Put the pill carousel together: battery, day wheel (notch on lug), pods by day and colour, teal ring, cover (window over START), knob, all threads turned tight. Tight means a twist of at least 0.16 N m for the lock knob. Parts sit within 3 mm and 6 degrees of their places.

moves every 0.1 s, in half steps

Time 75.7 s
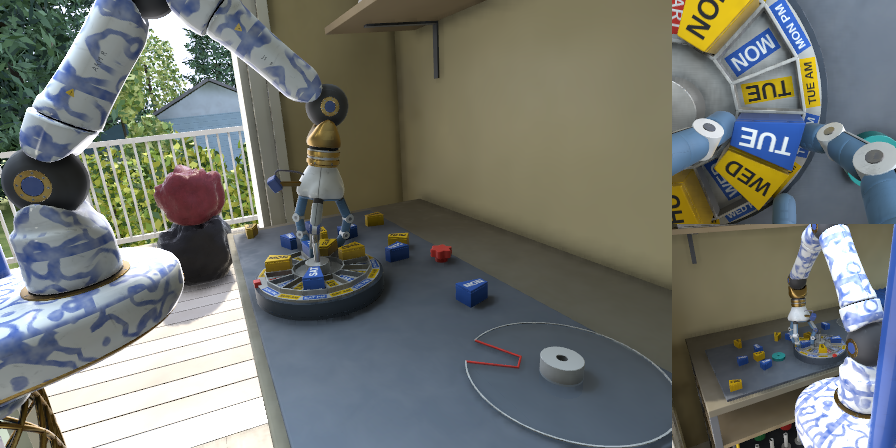C517 R486560429482598500506502600058t500455648i519508649m460523647e435447417

Rt500478498i507504499
Rt500480497i507505499
Rt500493498
Rt500497499i501502500
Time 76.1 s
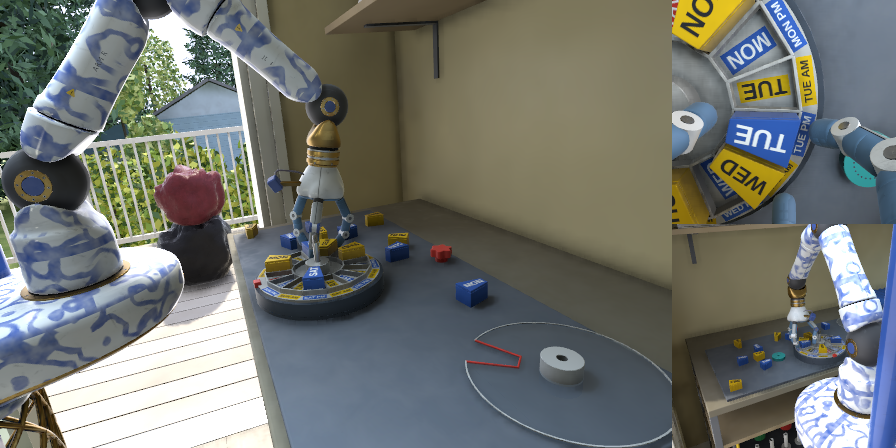C517 R486560430482598500506501600072t500443646i526513648m461522646e435447417

Rt500501500
Rt500504501i499500500
Rt500506502
Rt500506503
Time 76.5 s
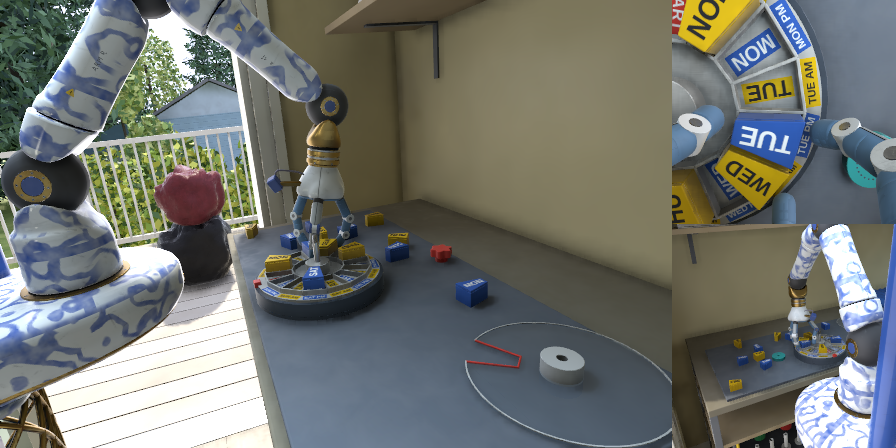C517 R486560429482598500507502600069t500447647i526513648m461522646e435447417

Rt500501501
Rt500498499i500501499
Rt500498498
R500496500
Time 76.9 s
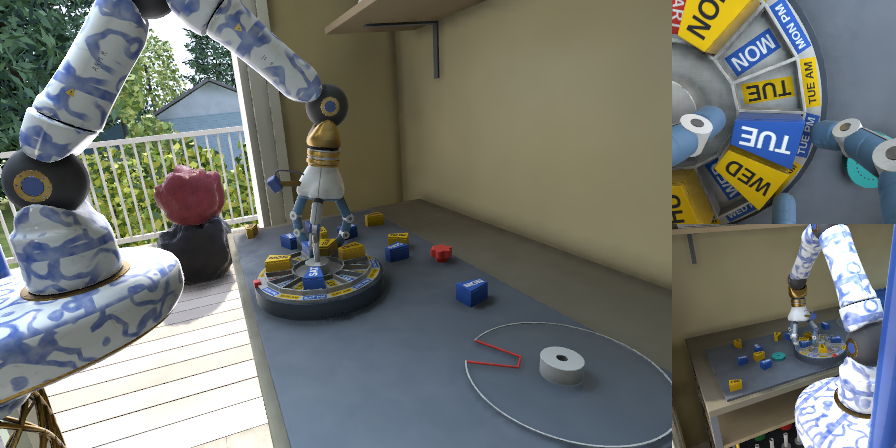C517 R486560429482598500506502600068t500448647i526514647m461522646e435447417

R500474500i501501499
R499454504
R498460516498498498500
R496476534498496498500
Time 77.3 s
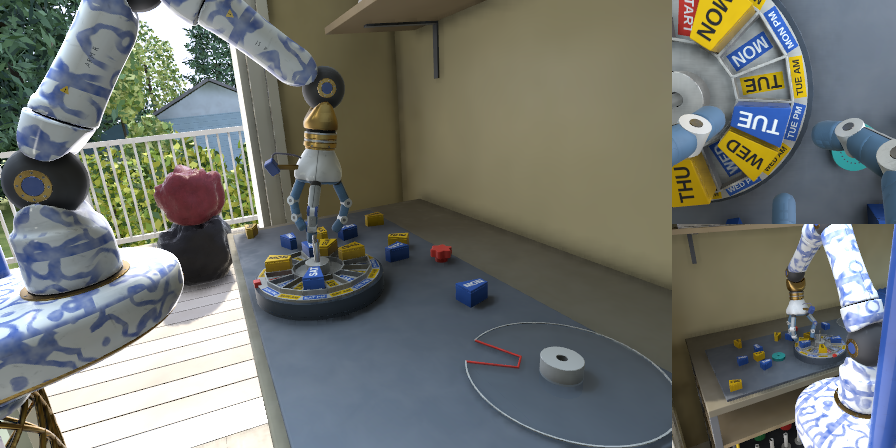C517 R486552432483599499505502600069t500448647i526515646m461522646e431444417

R492492562501492496500
R491504586501488494500
R490512600502486492500
R490518606502486492500
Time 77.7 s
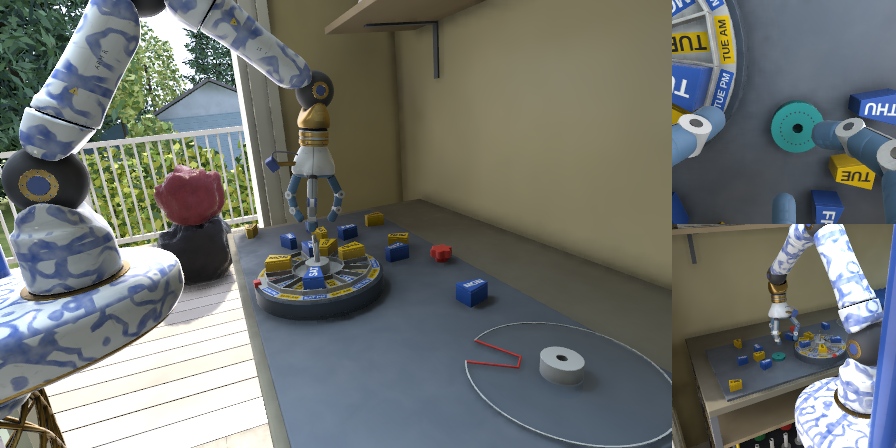C517 R484553451488599498496501600069t500448647i526515646m461522646e430444423

R488520606502486492500
R488520606502486490500
R489520604502486490500
R489522604502484490500
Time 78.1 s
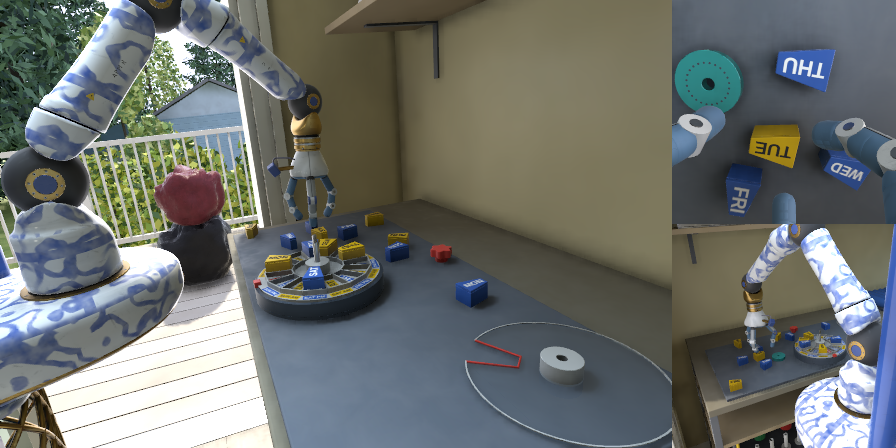C517 R481558475494600498485501599069t500448647i526515646m461522646e431449434

R489518602504486491500
R491514594504488493500
R492510570503490495500
R496506544503494497500e494512527
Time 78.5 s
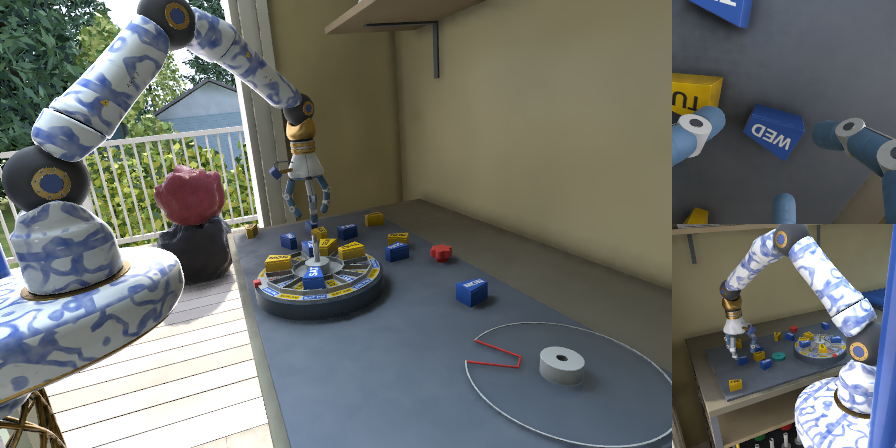C517 R479561492499600499477501597069t500448647i526515646m461522646e431454444

R498502520e495504515
hold
hold
hold
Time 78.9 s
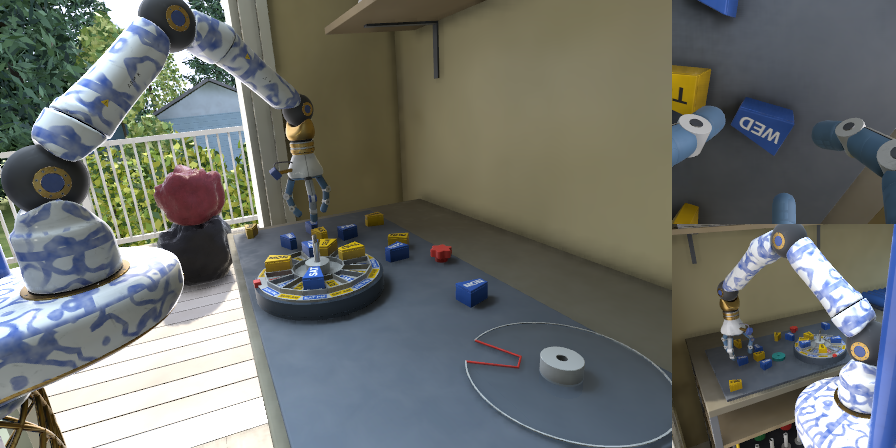C517 R479562495500600500476500597069t500448647i526515646m461522646e430455446

Ri492496500m509495500
Rm508496502
Rm508496502
Rm508495501
